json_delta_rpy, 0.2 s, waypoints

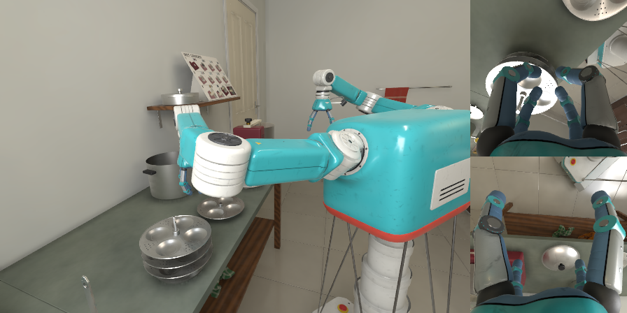R 409 -90 266, 0 0 -100, 0 100 0, 126, tips 0 -73 123, 72 0 123, 0 72 123, -72 0 123. L 273 564 175, -1 1 -100, 55 -84 -2, 30, tips 0 22 122, 22 0 122, 0 -22 122, -22 0 123. Base. Camera -364 736 467, 86 -42 -29, -45 -89 -5

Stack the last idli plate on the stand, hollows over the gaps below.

{"right": {"position": {"x": 0.1, "y": 0.0, "z": -0.3}}, "left": {"position": {"x": 35.1, "y": -37.4, "z": -20.3}, "rotation": {"roll": -0.2, "pitch": -0.3, "yaw": 0.0}, "grip": 0.17, "thumb": {"thumb_x": 0.0, "thumb_y": -6.0, "thumb_z": -2.0}, "index": {"index_x": -9.0, "index_y": 0.0, "index_z": -3.0}, "middle": {"middle_x": 0.0, "middle_y": 9.0, "middle_z": -3.0}, "ring": {"ring_x": 10.0, "ring_y": 0.0, "ring_z": -4.0}}}
